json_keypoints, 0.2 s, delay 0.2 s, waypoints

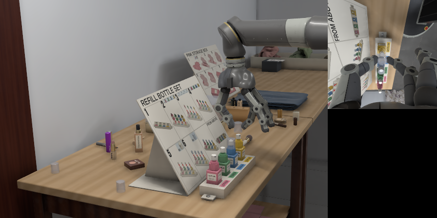R 434 274 150, -5 0 -100, -100 0 5, 19, tips 0 -23 175, 30 95 176, 0 20 177, -30 94 176. Base. Camera -19 1629 543, 45 -86 -24, -89 -46 -3
{"arm": {"points": [439.4, 274.0, 269.6, 453.0, 274.1, 148.8, 414.2, 274.3, 150.6], "thumb": [0.0, -22.6, 175.1], "index": [30.3, 95.2, 175.8], "middle": [0.0, 19.6, 177.2], "ring": [-30.3, 94.1, 175.9]}, "base": [0.0, 0.0, 0.000]}

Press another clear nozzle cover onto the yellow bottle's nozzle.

{"arm": {"points": [438.5, 273.7, 262.4, 444.3, 273.8, 142.0, 421.1, 273.9, 143.1], "thumb": [0.0, 8.4, 159.6], "index": [30.3, 94.9, 175.9], "middle": [0.0, -25.9, 150.7]}, "base": [-1.0, 0.0, 0.000]}
